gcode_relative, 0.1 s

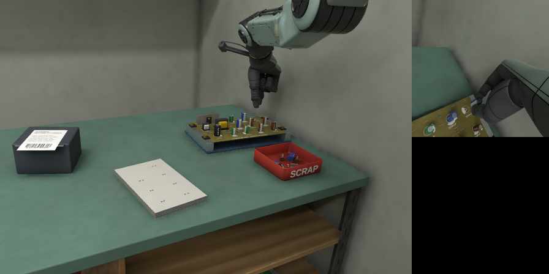R 778 -197 875, 3 -3 -100, 61 -79 4, 2, tips 20 41 148, 22 70 150, 8 54 76, -14 52 68. Camera -141 365 1177, 85 -36 -38, -37 -93 5

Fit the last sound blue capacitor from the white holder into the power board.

G91 G1 X0.1 Y-0.9 Z-10.6 A0.0 B0.0 C0.0 S0.6
